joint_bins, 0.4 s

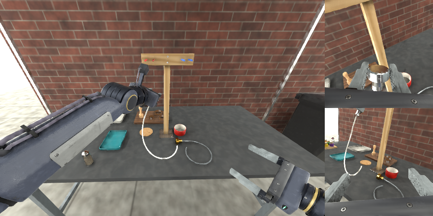R joints 27 -44 -29 128 57 74 62, 254 -313 238, 89 44 -7, 44 -86 25, 110. L joints -81 16 -48 81 -16 25 172, 522 -46 388, 85 -46 -26, -53 -79 -31, 39. Torso joints 271. Camera 61 -14 553, 88 -13 -46, -15 -99 0

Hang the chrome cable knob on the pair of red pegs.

128 128 128 128 128 128 128 255 75 164 33 113 197 113 130 63 128
